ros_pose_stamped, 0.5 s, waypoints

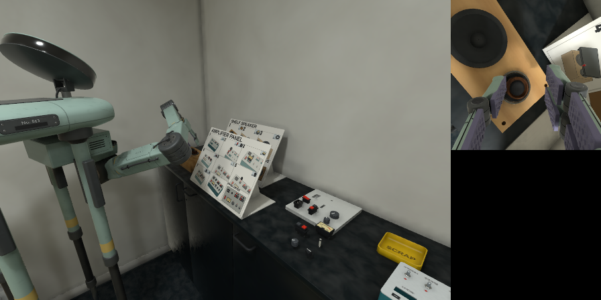R 684 -103 160, 50 -11 -86, 46 -80 37, 43. Base. Camera -205 -878 509, 80 50 -32, 52 -85 -2
pose: {position: {x: 0.6836, y: -0.1033, z: 0.1599}, orientation: {x: 0.921, y: 0.285, z: 0.233, w: 0.131}}
gripper: {position: 0.0433}
base: {forward: 0.0000, left: 0.0000, turn_left: 0.000}

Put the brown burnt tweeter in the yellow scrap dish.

pose: {position: {x: 0.6849, y: -0.1115, z: 0.1560}, orientation: {x: 0.960, y: -0.105, z: 0.257, w: 0.037}}
base: {forward: -0.0002, left: -0.0003, turn_left: 0.000}
